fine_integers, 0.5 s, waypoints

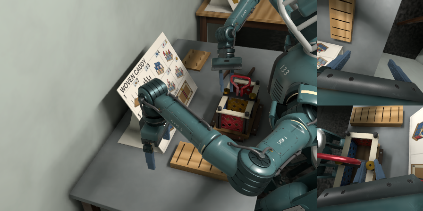R 319 -53 126, -18 54 -82, 95 32 0, 24. L 417 399 214, 0 0 -100, 0 100 0, 110. Base. Camera 116 1028 954, 32 -70 -63, -93 -36 -8
31865,-5308,12642,-15259,-21166,-4743,2401,41741,39868,21417,0,-31411,11,11000,0,0,0

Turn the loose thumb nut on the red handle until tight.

31868,-5304,12687,-4441,-25135,-1379,3901,41749,39803,21490,-7,-31414,7,11000,-24,4,-3
